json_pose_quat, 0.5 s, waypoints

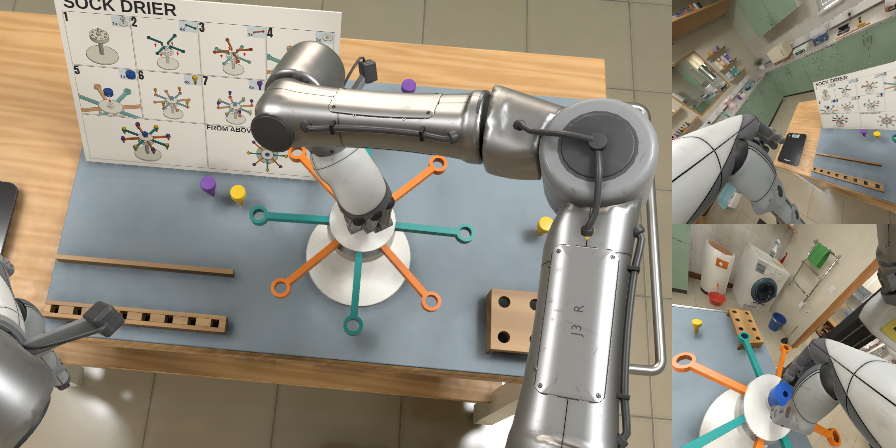R 518 -439 209, 0 0 -100, -99 11 0, 15, tips 15 29 134, 18 72 135, 7 47 73, -11 44 65. L 559 -49 483, 0 0 -100, -100 0 0, 104, tips 9 10 133, 25 -112 135, 6 -113 135, -11 -113 131. Base. Camera 258 -165 1165, 27 -23 -94, -64 -77 1
{"right": {"position": [0.518, -0.439, 0.209], "rotation": [0.002, 0.665, -0.746, 0.002], "gripper": 0.015, "thumb": [0.015, 0.029, 0.134], "index": [0.018, 0.072, 0.135], "middle": [0.007, 0.047, 0.073], "ring": [-0.011, 0.044, 0.065]}, "left": {"position": [0.559, -0.049, 0.483], "rotation": [0.000, -0.707, 0.707, 0.001], "gripper": 0.104, "thumb": [0.009, 0.010, 0.133], "index": [0.025, -0.112, 0.135], "middle": [0.006, -0.113, 0.135], "ring": [-0.011, -0.113, 0.131]}, "base": [0.000, 0.000, 0.000]}

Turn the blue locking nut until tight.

{"right": {"position": [0.519, -0.438, 0.209], "rotation": [0.001, 0.193, -0.981, 0.000], "gripper": 0.000, "thumb": [0.017, 0.050, 0.127], "index": [0.020, 0.051, 0.128], "middle": [0.007, 0.048, 0.068], "ring": [-0.011, 0.045, 0.061]}, "left": {"position": [0.559, -0.050, 0.483]}}
